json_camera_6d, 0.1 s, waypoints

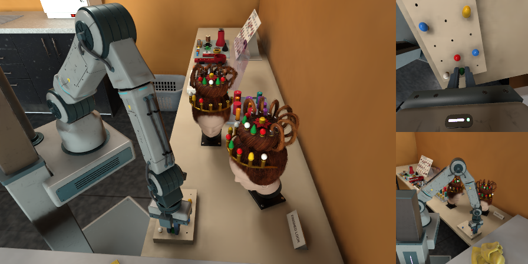R -74 291 758, 2 79 61, 97 14 -22, 13. Base. Camera 674, -2 -79 -61
{"arm": {"position": [-0.074, 0.291, 0.758], "rotation": [0.258, -0.593, 0.763, 0.966, 0.138, -0.219], "gripper": 0.013}, "base": [0.000, 0.000, 0.000]}

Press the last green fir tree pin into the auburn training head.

{"arm": {"position": [-0.074, 0.277, 0.748], "rotation": [0.260, -0.596, 0.760, 0.965, 0.143, -0.217], "gripper": 0.000}, "base": [0.000, 0.000, -0.001]}
